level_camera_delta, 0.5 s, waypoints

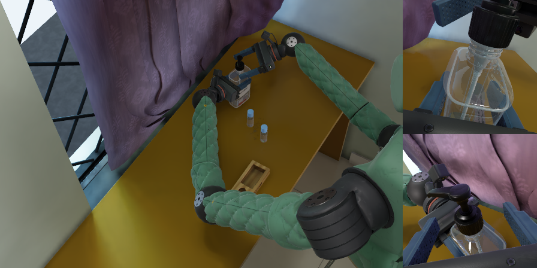R 57 1659 1455, -93 34 -16, -17 0 99, 88. L 68 1736 1466, 70 21 69, 70 0 -71, 49. Base. Camera 1860, -4 82 57, 100 5 0

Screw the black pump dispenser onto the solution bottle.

R497495498509482480500 L500500500500500500491 B500500500
